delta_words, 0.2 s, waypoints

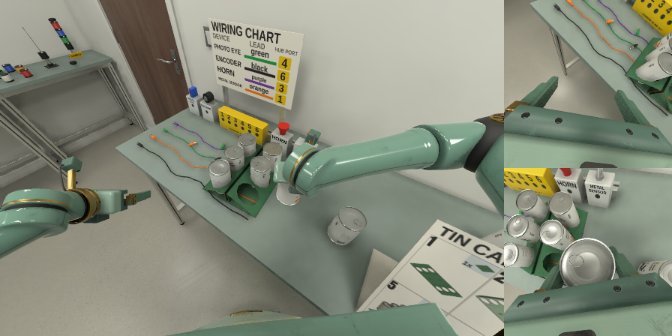R 114 406 328, 8 81 58, 99 0 -13, 74. L -348 428 283, 0 74 67, 100 0 0, 106. Base. Camera 1447, 0 75 66, 100 0 0

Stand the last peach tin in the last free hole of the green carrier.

R left 40 down 12 near 5 ccw 5 close 10 L right 0 tipaway 0 B500500500
